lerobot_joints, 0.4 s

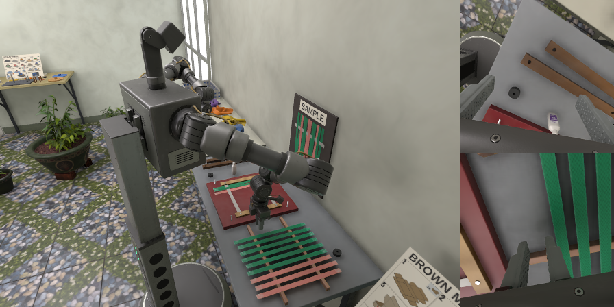R joints 67 48 -115 126 -62 -37 -2, 299 -302 49, 1 0 -100, -29 -96 0, 22. L joints 98 43 -125 129 -62 -13 81, 386 295 177, 0 0 -100, 100 0 0, 110. Torso joints 932. Base. Camera -263 -936 908, 48 72 -51, 82 -57 -3
{"right_j1.pos": 66.6, "right_j2.pos": 48.1, "right_j3.pos": -115.0, "right_j4.pos": 125.5, "right_j5.pos": -61.6, "right_j6.pos": -37.0, "right_j7.pos": -1.6, "right_grip.pos": 20, "left_j1.pos": 98.4, "left_j2.pos": 43.1, "left_j3.pos": -125.4, "left_j4.pos": 128.8, "left_j5.pos": -62.5, "left_j6.pos": -13.1, "left_j7.pos": 80.6, "left_grip.pos": 100, "t1.pos": 931.6, "forward.pos": 0.0, "left.pos": 0.0, "turn_left.pos": 0.0}

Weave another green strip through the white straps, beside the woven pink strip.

{"right_j1.pos": 64.1, "right_j2.pos": 54.4, "right_j3.pos": -115.3, "right_j4.pos": 126.3, "right_j5.pos": -57.9, "right_j6.pos": -38.7, "right_j7.pos": -9.0, "right_grip.pos": 20, "left_j1.pos": 98.4, "left_j2.pos": 43.1, "left_j3.pos": -125.4, "left_j4.pos": 128.7, "left_j5.pos": -62.5, "left_j6.pos": -13.1, "left_j7.pos": 80.5, "left_grip.pos": 100, "t1.pos": 931.6, "forward.pos": -0.1, "left.pos": 0.0, "turn_left.pos": 0.0}
